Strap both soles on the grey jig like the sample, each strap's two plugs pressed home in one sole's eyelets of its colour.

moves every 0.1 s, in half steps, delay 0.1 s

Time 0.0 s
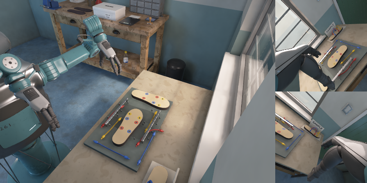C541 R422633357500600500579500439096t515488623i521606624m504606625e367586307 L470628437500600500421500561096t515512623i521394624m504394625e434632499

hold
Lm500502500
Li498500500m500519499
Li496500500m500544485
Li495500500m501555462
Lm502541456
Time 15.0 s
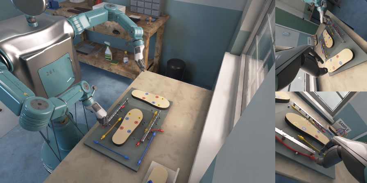C541 R460691400501600500579499438001t516536623i516561624m506543570e419619350 L517654480543590494515500599009t515471624i515437625m506456574e459597561

R500486500t500495501i500502501
hold
R500500500
hold
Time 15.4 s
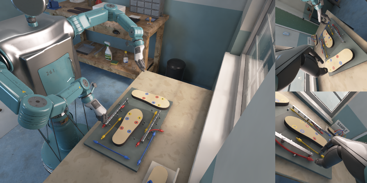C541 R460687400500600500579500438008t515531624i516564625m506543574e420616350 L517654480543590494515500599009t515471624i515437625m506456574e459597561

R500504500502498500500i500498500
R499512492509488495500t500503500
R498520486517478488500t501507499i501494499m500500497
R498526482522474485500t500501500i499500500m500500501
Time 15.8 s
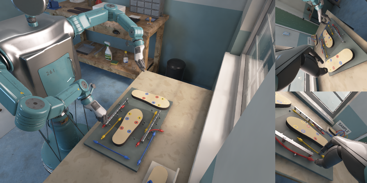C541 R461689400503600504582500443006t515532624i516563625m506543574e418616348 L517654480543590494515500599009t515471624i515437625m506456574e459597561

R498530484523474487500t499498500
R499536492515480492500t499496501i499502501
R502540498509488495500e483516490
R502532502
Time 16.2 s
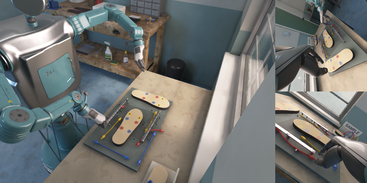C541 R460695398508598518590500457007t515531624i515563626m506543574e408619338 L517654479543590494515500599009t515471624i515437625m506456574e459597561

R502520502
hold
hold
hold
Rt501505500i501496500
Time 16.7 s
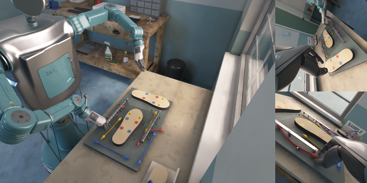C541 R461699398509598519591500458007t514531625i515563626m506543574e408621338 L517654480543590494515500599009t515471624i515437625m506456574e459597561

Rt501507500i501494500
Ri501494500
Rt501508499i501494500
Rt501509499i501494500
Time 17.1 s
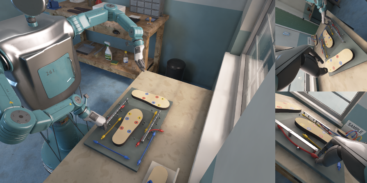C541 R460698398509598520591500458001t514534625i516556626m506543575e408621338 L517654480543590494515500599009t515471624i515437625m506456574e459597561

Rt501509499i501494499
Rt501505499i500497499
Rt501507497i500494498m500500499
Rt501510496i501494497m500500497
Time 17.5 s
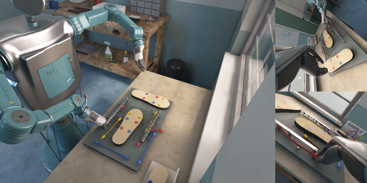C541 R461699398509598519591500458000t515538625i517552626m506543574e408621338 L517654480543590494515500599009t515471624i515437625m506456574e459597561

Rt501508497i501494498
Ri501494498m500500497
Rt501505499m500500497
Rm500500497
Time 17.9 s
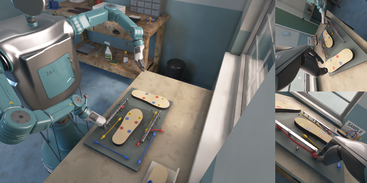C541 R461698398509598519591500458000t515541623i517550625m506543571e408621338 L517654480543590494515500599009t515471624i515437625m506456574e459597561

Rm500500497
Rm500500497
hold
Rm500501498
hold
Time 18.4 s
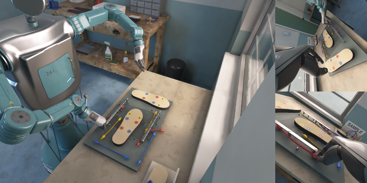C541 R461698398509598519591500458000t514541624i517550625m506543567e408621338 L517654480543590494515500599009t515471624i515437625m506456574e459597561

R498504496
R493504491
R488504483
R485502478
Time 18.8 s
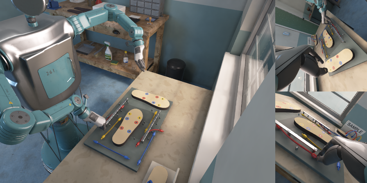C541 R460699397509598519591500458000t515541624i517550625m506544566e406621337 L517654480543590494515500599009t515471624i515437625m506456574e459597561

R485500476t501506498i501494498m500500499
R487500479t501507498i501493498m500500498
R492502487
Ri501492497m500501498
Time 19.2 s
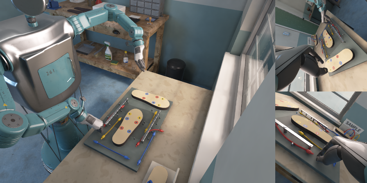C541 R457699393509598519591500458000t514541624i517551625m506544565e403620334 L517654480543590494515500599009t515471624i515437625m506456574e459597561

Rt501508498
Ri501492497
Rt501504499i501496499
R498498500t501503499i501497499m500499501
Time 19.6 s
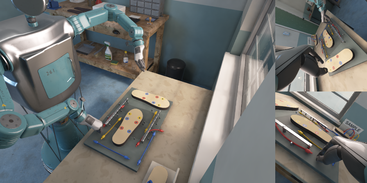C541 R457699392509598519591500458000t515541624i517551625m506545563e402620334 L517654480543590494515500599009t515471624i515437625m506456574e459597561

R498488498t500498499i500501500m500499504
R500478498502504500500t501491500i499509501m500498507e501484496
R505476507504514498500t501489500i498516501m500499508
R509480521507524495500m500500507
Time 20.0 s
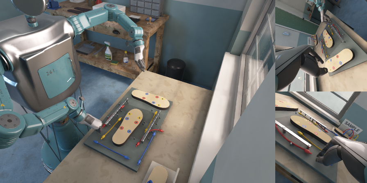C541 R457696392509598520590500457000t514537624i517551625m506544567e402619333 L517654479543590494515500599009t515471624i515437625m506456574e459597561

R512486531509528495500i499509499
R512490531509528493500
R509494523507524495500m500500501
R506496515505516495500
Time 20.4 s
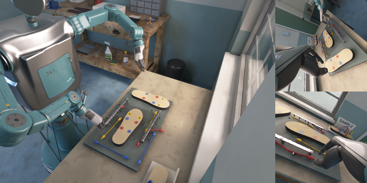C541 R459693398518596523579500439011t515528625i515565626m506544574e406624338 L517654480543590494515500599009t515471624i515437625m506456574e459597561

R505498507502508498500
hold
hold
R500502502
